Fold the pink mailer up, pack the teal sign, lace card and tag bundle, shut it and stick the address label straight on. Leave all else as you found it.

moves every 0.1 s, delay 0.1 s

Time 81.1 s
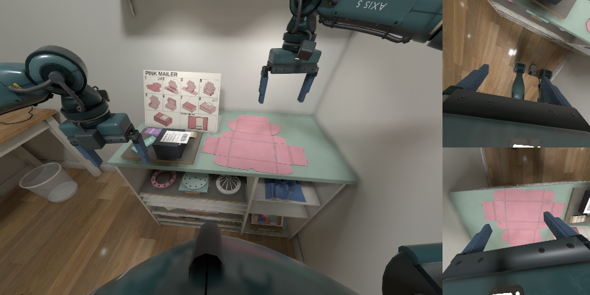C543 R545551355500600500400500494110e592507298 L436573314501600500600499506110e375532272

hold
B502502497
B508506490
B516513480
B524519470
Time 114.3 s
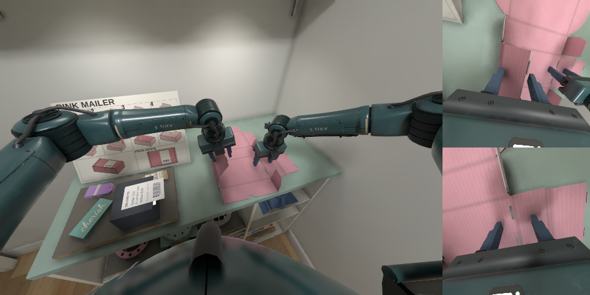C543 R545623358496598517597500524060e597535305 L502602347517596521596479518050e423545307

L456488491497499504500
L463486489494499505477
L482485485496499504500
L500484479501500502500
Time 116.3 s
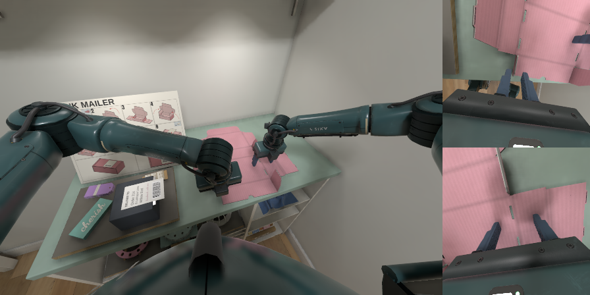C543 R544623358496598517597500524074e596535305 L499605315504596529597490520022e422542307

R470494492
R475498494e484495508
R482501496 L500503501
R490505498 L501514504
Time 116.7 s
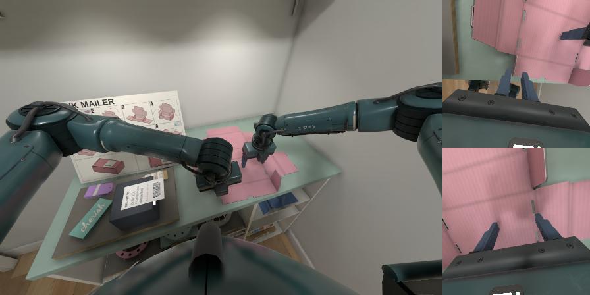C543 R533621354496599517597500524077e590533308 L499605315504596529597490520022e422542307

R497510499 L501525506500500501495
R500513500 L501523506
R500512500 L500514504500500500495
R501513500 L500506502
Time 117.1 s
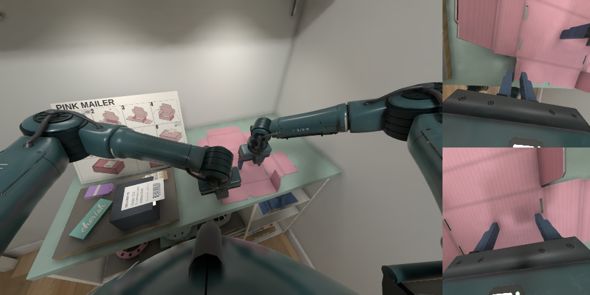C543 R530624354496598517597500523077e588535309 L499613317503596529598491520017e424546307

hold
hold
L500501501500500500497
L500501501500500500497
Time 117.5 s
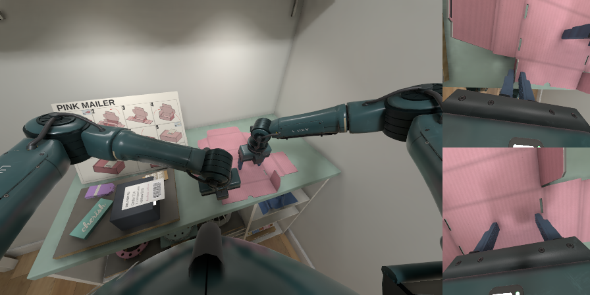C543 R530624355496598517597500523077e588535310 L499614318504596529598490520012e424547307

L500501502500500500497
hold
hold
L502500502500500499497
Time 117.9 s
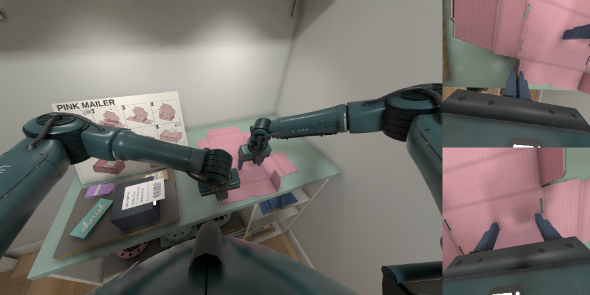C543 R530624355496598517597500523077e588535310 L499614318503596529598491520003e424547307

L502500503
L501496511498501499500
L500492520495501499505
R500513499 L498491527495500498500
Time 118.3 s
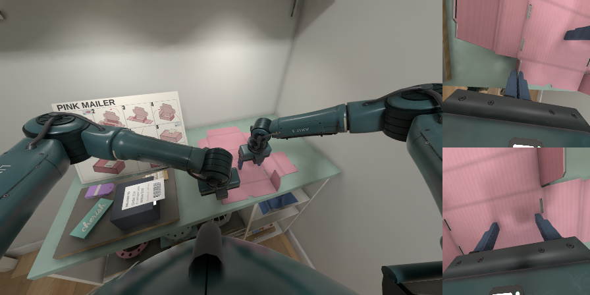C543 R530624355496598517597500523077e588535310 L498614318502596526597492521002e423547307

L497493529496500498505
L497498530496500498500
L497502530495499498500
R501513495498499500500 L497509529496499498500
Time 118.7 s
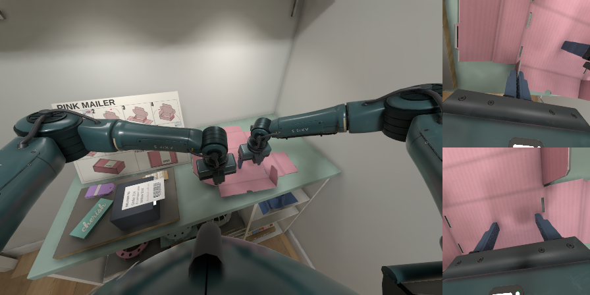C543 R530624356496598518597500522077e588535310 L497611327502599516598494521003e422545307

L498514527496499498500
L498520524495499498500
L498524521495500498500
L499528517495500498500
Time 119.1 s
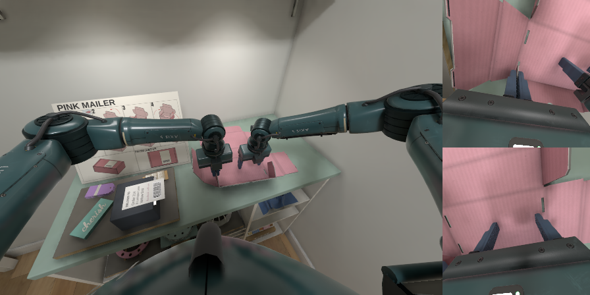C543 R530624356496598519597500522077e588535310 L495614337503600506597496523003e424548307

L500529512495500499500
L501522507497500498505
hold
L502508500501500498500
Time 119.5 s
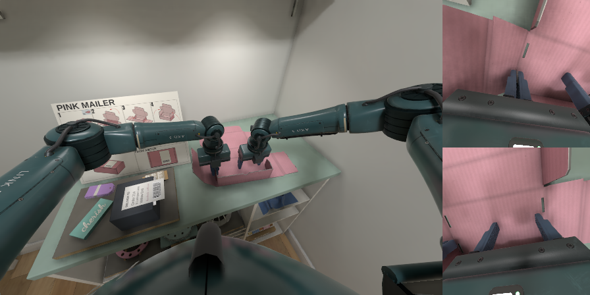C543 R530624355496598519597500522077e588535309 L494621342503600498597498523003e428552307

L502505498502500499500
L503494492505500499500
L505482485508500498500
R501513496 L507477478509501498500
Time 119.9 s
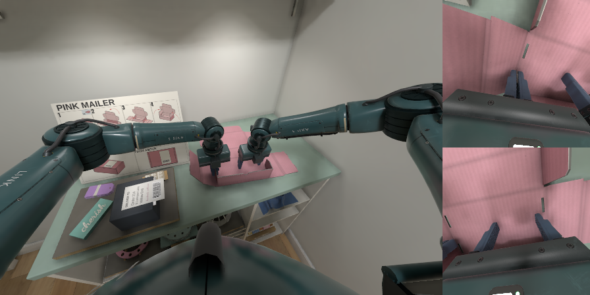C543 R530624355496598518597500523077e588535309 L494619340502600504597497523003e425550307

L507478477508501498519
L506486484504501498500
hold
R501513496
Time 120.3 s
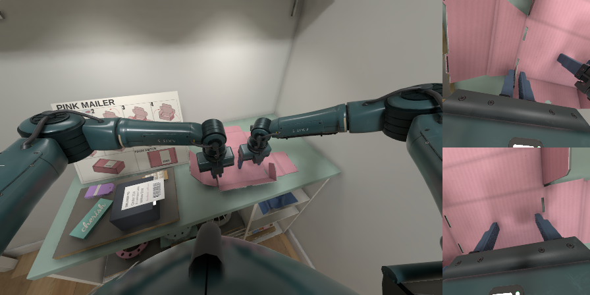C543 R530624355496598518597500523077e588535310 L496612333503599514597494522016e422546307

L500499501
L499485502
L496472506499500499500
L493474518498500499500
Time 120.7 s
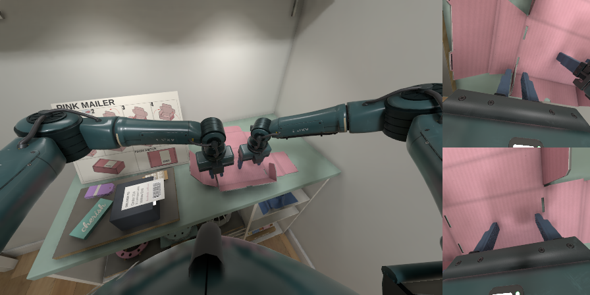C543 R530624355496598518597500523077e588535309 L496609333504599514597493522022e422545307

L490484531497500499500
L489492540496500498500
L488496545496500498500
L488498547496500498500
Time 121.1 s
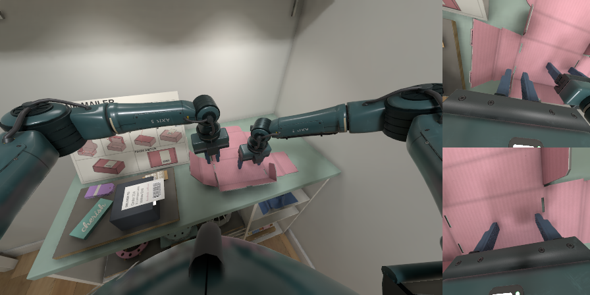C543 R530624355496598518597500523077e588535309 L491601346507599509597491523022e422542307

L489499546496500498500
L490503541497500498500
L492509533498500499500
L496513522499500500500
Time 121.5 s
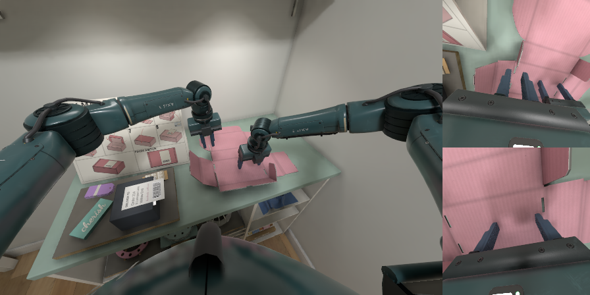C543 R530624355496598518597500523077e588535309 L487600363510599504597490523022e428543308

L499513512
L500509505500500500500
hold
hold
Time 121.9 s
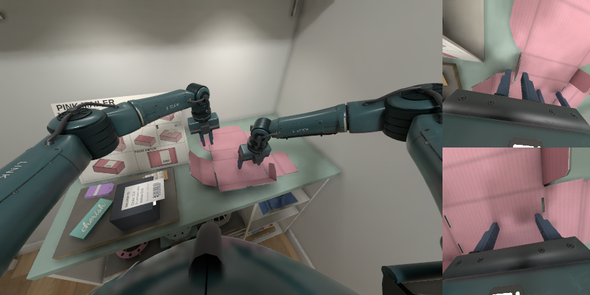C543 R530624355496598518597500523077e588535309 L486605369510599502597490523022e434546309

hold
L502501508500503500500
L503503514500505500500
L504512511
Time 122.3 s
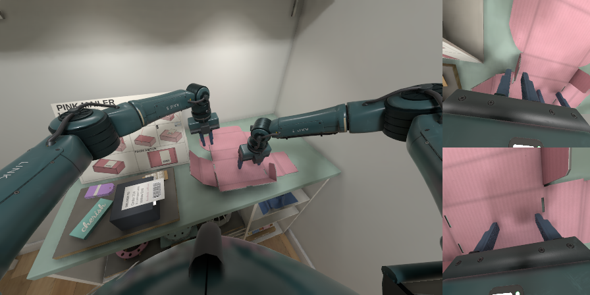C543 R530624355496598518597500523077e588535309 L486605370510599502597489522022e435546309

L503522505
L503527502
L503527502500501501495
L502521502
